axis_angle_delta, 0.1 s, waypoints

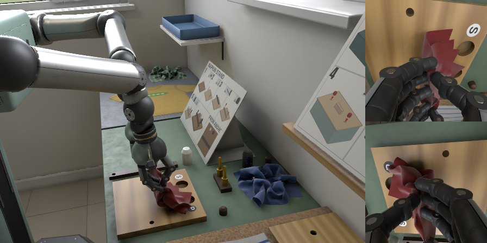R 529 -312 113, 11 1 -99, -98 -16 -11, 0, tips 0 -17 143, 23 -4 144, 0 1 146, -23 -3 145. L 506 -207 113, 15 -25 -96, 98 18 11, 0, tips 0 15 143, 23 5 144, 0 -3 146, -23 3 145. Base. Camera 561 -1077 662, 6 90 -43, 99 -9 -6

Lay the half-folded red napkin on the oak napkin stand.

right position: -2.2 -0.5 -2.1; rotation: 0.00 -0.72 -0.69 0.4; thumb: 0.0 0.5 -0.2; index: 0.0 0.0 0.0; middle: 0.0 -0.6 -0.3; ring: 0.0 -0.2 -0.1
left position: -2.3 -0.4 -2.1; rotation: 0.48 -0.82 -0.33 0.3; gripper: 0.0; thumb: 0.0 -0.7 -0.3; index: 0.0 0.0 0.0; middle: 0.0 0.5 -0.2; ring: 0.0 0.1 -0.1
base: 0.0 0.0 0.0
